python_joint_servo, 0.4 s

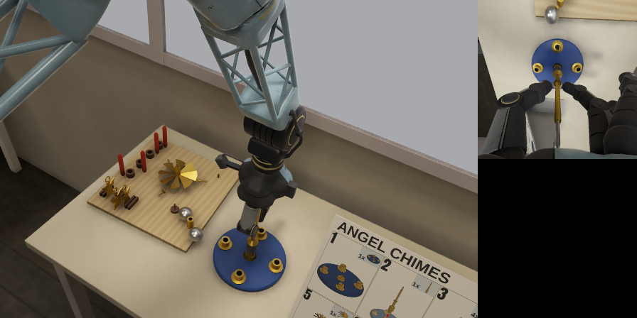R joints 50 51 12 100 -18 31 -5, 566 -453 150, 0 -1 -100, 93 -37 0, 19, tips 0 -22 175, 30 115 165, 0 20 178, -30 114 165. Torso joints 638. Camera 24 -406 852, 72 1 -70, 10 -99 9
arm.servo_j([0.876, 0.886, 0.201, 1.744, -0.317, 0.540, -0.091])
arm.gripper.move(0.019)
arm.move_thumb(0.000, -0.022, 0.175)
arm.move_index(0.030, 0.115, 0.165)
arm.move_middle(0.000, 0.020, 0.178)
arm.move_ring(-0.030, 0.114, 0.165)
torso.move(0.638)

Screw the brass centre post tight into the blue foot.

arm.servo_j([1.018, 0.920, 0.394, 1.743, -0.588, 0.592, -0.768])
arm.move_thumb(0.000, -0.022, 0.176)
arm.move_index(0.030, 0.124, 0.157)
arm.move_ring(-0.030, 0.125, 0.157)
